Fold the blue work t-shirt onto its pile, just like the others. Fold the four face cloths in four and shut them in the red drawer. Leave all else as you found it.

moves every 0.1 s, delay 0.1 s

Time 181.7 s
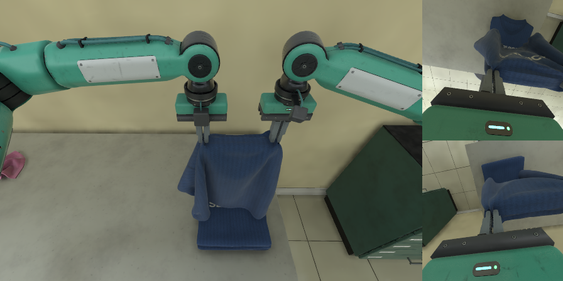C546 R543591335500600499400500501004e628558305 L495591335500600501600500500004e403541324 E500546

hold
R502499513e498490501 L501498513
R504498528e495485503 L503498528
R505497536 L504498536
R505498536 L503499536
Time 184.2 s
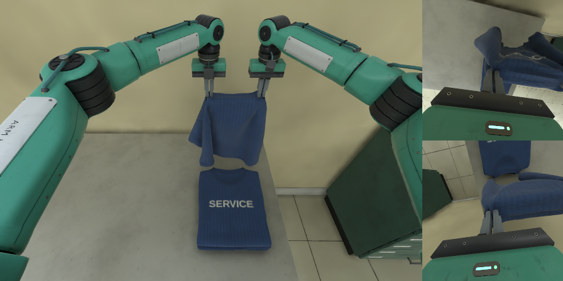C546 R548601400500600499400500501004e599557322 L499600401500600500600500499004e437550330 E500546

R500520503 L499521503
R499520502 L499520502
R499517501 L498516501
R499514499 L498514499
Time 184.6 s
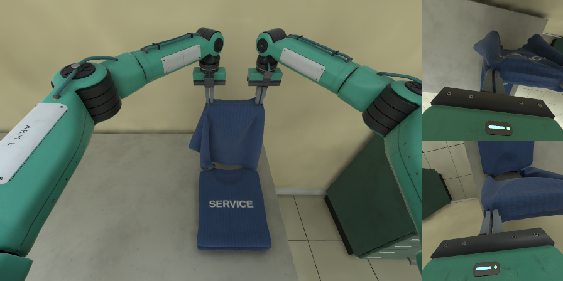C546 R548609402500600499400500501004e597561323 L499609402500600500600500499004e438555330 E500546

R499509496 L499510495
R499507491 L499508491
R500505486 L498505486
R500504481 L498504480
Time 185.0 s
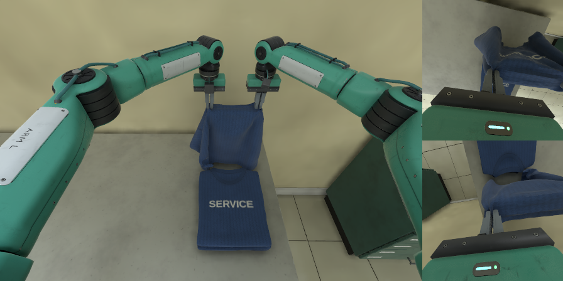C546 R547613399500600500400500501004e600564322 L498613400500600500600500499004e435557331 E500546

R500503476e514503494 L499503475
R499503472e516503492 L499503473e483500498
R499503471e517502492 L499503471e483499499
R500504471 L499503471
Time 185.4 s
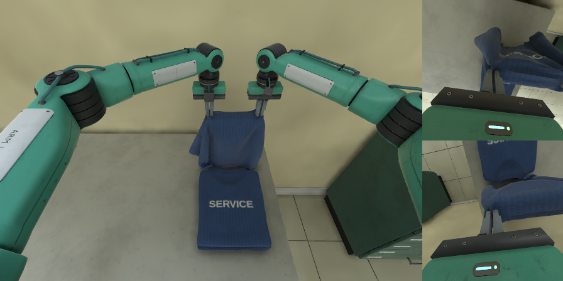C546 R547615389500600500400500501004e608565318 L499615390500600501600500499004e426557330 E500546

R500505471 L499505471
R499505473 L499505473
R499507475 L499507475
R500507476 L498508476
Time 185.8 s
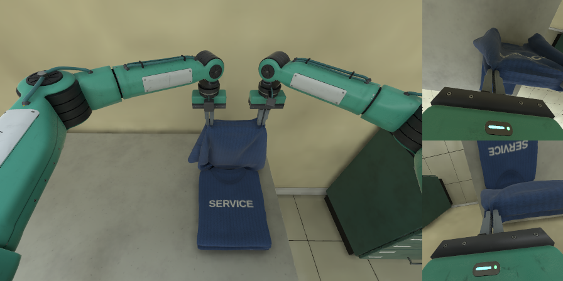C546 R547617380500600500400500501004e613565315 L498617380500600500600500499004e421557330 E500546

R499508476 L499509476
R500509476 L499509476e491504498
R499511476 L499510476e493503499
R500511476 L499511476e492503498
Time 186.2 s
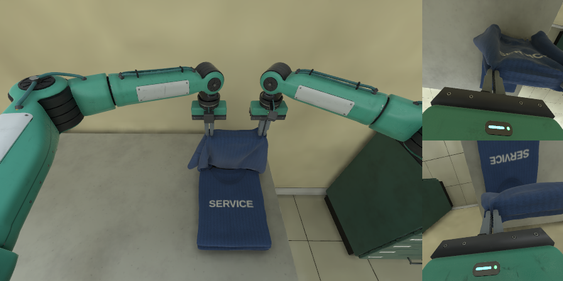C546 R547623369500600500400500501004e620569310 L498623370500600500600500499004e415559329 E500546

R499512476e509513492 L499512476
R499512476 L499512477
R499512477 L499512477
R500512477 L499513477
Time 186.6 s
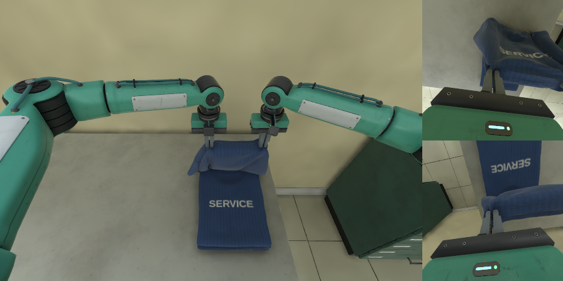C546 R547628360500600500400500501004e623573307 L498628361500600500600500499004e412561328 E500546

R500512478 L498512478
R499513478 L499513478
R499513478 L499513478
R500513479 L499513479
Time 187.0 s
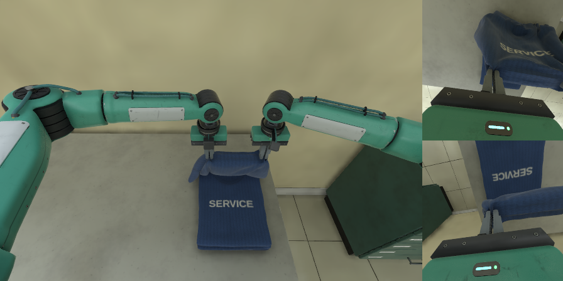C546 R547634351501600500400501501004e627576304 L498634352500600500600500499004e410565327 E500546

R500513480 L499513480
R499513480 L499514480
R500514480 L499514480
R500515480 L499514480e498506499
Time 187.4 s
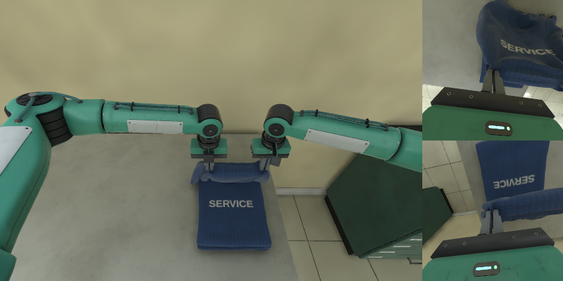C546 R547639344501600500400501501004e629578302 L498639345500600500600500499004e409567327 E500546

R499515480 L499515481
R499515481 L499515481
R500515481 L499516481
R500515482 L499515482
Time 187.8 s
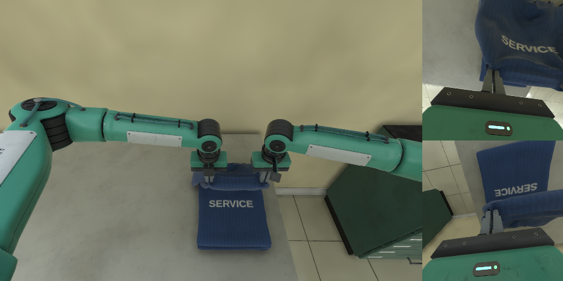C546 R547647336501600500400501501004e631582298 L498647337500600500600500499004e408572326 E500546

R499516482 L499516482
R499515484 L499515483
R499509489 L499509489
R500502495
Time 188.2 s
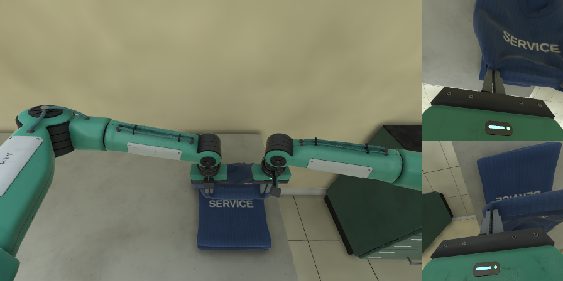C546 R547653330501600500400501501004e632586296 L498653331500600500600500499004e408576326 E500546

hold
hold
L499499499
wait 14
R499506492 L499507492
R499514485 L499514485
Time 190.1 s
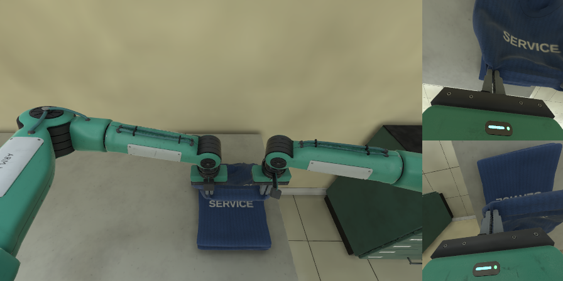C546 R547653330501600500400501502004e632586296 L498653331500600500600500499004e408576326 E500546

R500517482501499500500 L499517481e502509499
R500516482 L500516482
R500516483500500500500 L500516483
R500516484 L499516484
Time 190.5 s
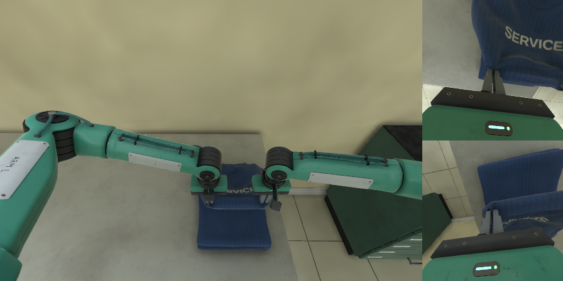C546 R547660324501600500400501501004e633589294 L498660325500600500600500499004e409579326 E500546

R499515485 L499515485
R499514485e500505498 L499514485
R499513486 L499513486
R500513487 L499513486
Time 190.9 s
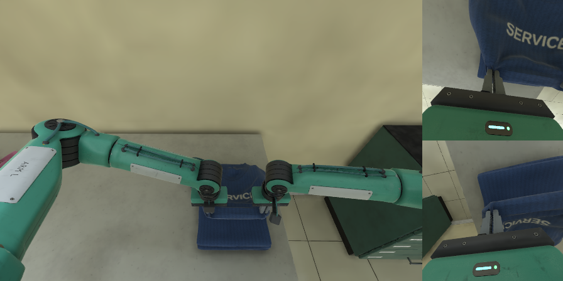C546 R547667318500600500400500501004e633592292 L498667318500600500600500499004e410585324 E500546

R500513487 L499513487
R500512488 L499513488
R499512488 L499513489
R499512489 L499512489e503508498
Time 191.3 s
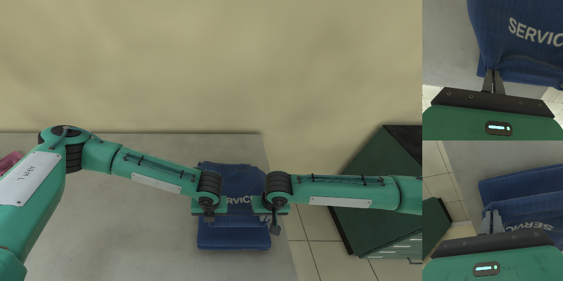C546 R547673313500600500400500501004e633595290 L498673313500600500600500499004e411590323 E500546

R499512489 L499511489e503505499
R500511490 L499511489
R500510490 L499511490
R499510491 L499510491
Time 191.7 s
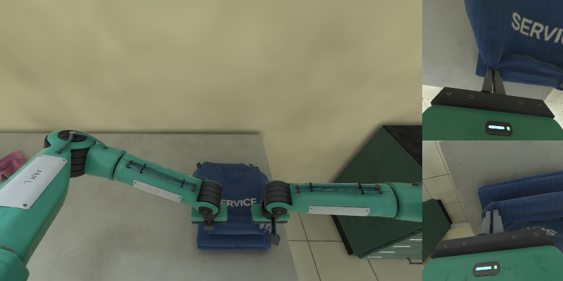C546 R547678309501600500400501501004e633598288 L498678309500600500600500499004e412593323 E500546

R499510491 L499510492
R499509492 L499509492
R500505495 L499505495
hold
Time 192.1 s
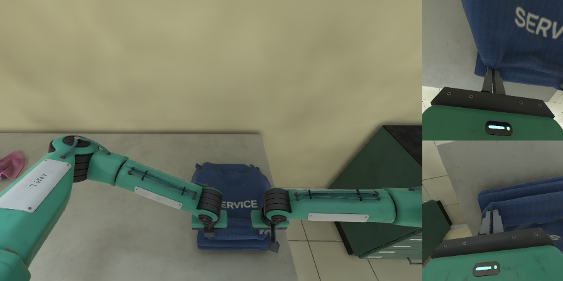C546 R547683306501600500400501501004e633600287 L498683306500600500600500499004e413596322 E500546

hold
hold
hold
hold
R499500498
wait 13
R500503496 L499504496
R500507493 L499508493
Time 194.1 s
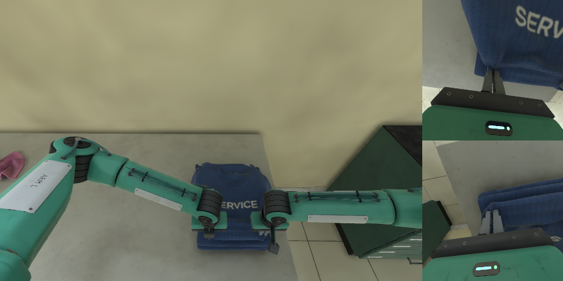C546 R547683306501600500400501501004e633600287 L498683306500600500600500499004e413596322 E500546

R500508492 L499509492
R500506493500500500510 L499507494500500500510
R501505495500500500505 L498504496500500500506
R502504496500500500508 L496502497500500500509
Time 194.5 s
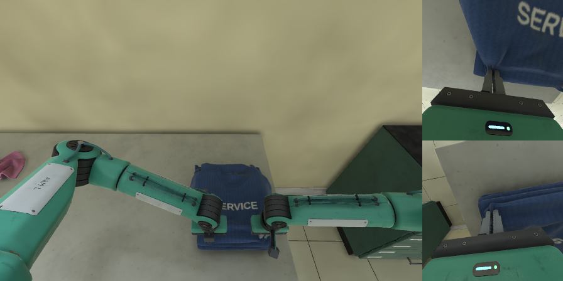C546 R547686304500600500400500501014e633602286 L498686304500600500600500499014e413599321 E500546

R503502498 L495501499
R505501499500500500513 L494501499500500500519
R506500500 L493500499
R506500500500500500510 L492500499500500500528
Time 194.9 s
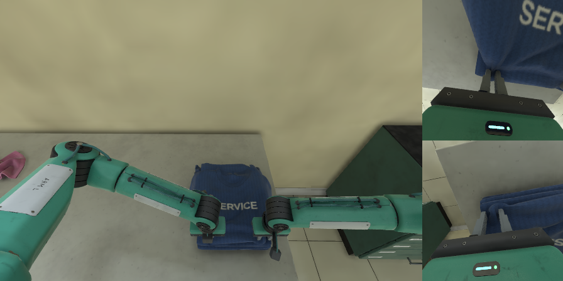C546 R548687303500600500400500501028e634602285 L496687304500600500600500499010e412599321 E500546

R506500499 L493500500
R506500499500500499509 L494500500500500500510
R506500499 L494499499
R504498500500500500506 L494498499500500500506e496495501
